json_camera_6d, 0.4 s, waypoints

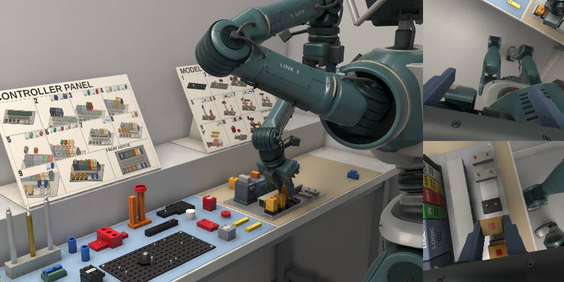R 221 146 1515, 35 73 58, 71 19 -68, 27. L 243 -102 1157, 0 96 28, 53 -23 81, 110. Base. Camera 1416, 0 -96 -28
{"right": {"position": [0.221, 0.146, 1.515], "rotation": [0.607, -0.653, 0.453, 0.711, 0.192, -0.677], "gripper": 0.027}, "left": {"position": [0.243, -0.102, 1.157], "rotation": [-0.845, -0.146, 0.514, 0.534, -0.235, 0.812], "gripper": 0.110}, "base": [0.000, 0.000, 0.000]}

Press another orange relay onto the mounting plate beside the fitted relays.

{"right": {"position": [0.221, 0.153, 1.518], "rotation": [0.607, -0.652, 0.454, 0.712, 0.192, -0.676], "gripper": 0.000}, "left": {"position": [0.243, -0.102, 1.157], "rotation": [-0.845, -0.145, 0.514, 0.534, -0.235, 0.812], "gripper": 0.110}, "base": [0.000, 0.000, 0.000]}
